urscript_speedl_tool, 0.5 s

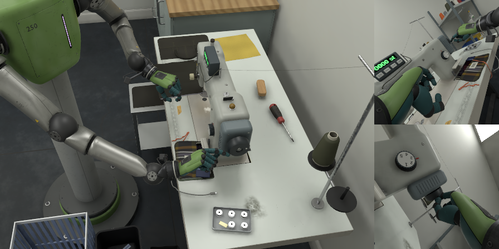R 117 999 715, 90 41 -13, 43 -82 37, 0, tips 33 78 95, 26 97 126, 6 40 64, -10 37 59, -22 37 55. L -40 1019 1050, 44 86 -26, -73 51 46, 12, tips 18 -28 107, 18 -66 108, 6 -44 74, -10 -40 66, -22 -39 59. Camera 1127, 1 74 67, 100 -1 0

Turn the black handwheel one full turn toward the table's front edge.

speedl(in_tool([0.000, 0.000, 0.000, 0.00, 0.00, 0.00]), a=5) # right
rq_move(255) # right
set_thumb([0.000, 0.000, 0.000]) # right
set_index([0.003, 0.020, -0.013]) # right
set_middle([0.000, 0.000, 0.000]) # right
set_ring([0.000, 0.000, 0.000]) # right
set_little([0.000, 0.000, 0.000]) # right
speedl(in_tool([0.000, 0.000, 0.000, 0.00, 0.00, 0.00]), a=5) # left
rq_move(222) # left
set_thumb([0.000, 0.000, 0.000]) # left
set_index([0.000, 0.000, 0.000]) # left
set_middle([0.000, 0.000, 0.000]) # left
set_ring([0.000, 0.000, 0.000]) # left
set_little([0.000, 0.000, 0.000]) # left
